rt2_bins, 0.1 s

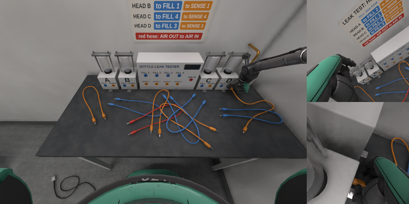R 600 -488 874, 34 30 -89, -4 -94 -34, 0, tips 15 36 105, 18 57 107, 7 45 63, -10 44 55, -22 42 51. L 413 115 1368, 0 0 -100, -100 0 0, 72, tips 15 12 123, 15 -106 124, 6 -44 74, -10 -40 66, -22 -39 60. Base. Head 0 47. Camera 108 -1 1349, 63 0 -78, 0 -100 0

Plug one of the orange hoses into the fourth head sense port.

0 124 128 128 128 128 128 255 128 128 128 128 128 128 128 128 128 128 128 128 128 128 128 128 128 128 128 128 128 64 128 128 128 128 128 128 128 128 128 128 128 128 128 128 128 128 128 128 128 128
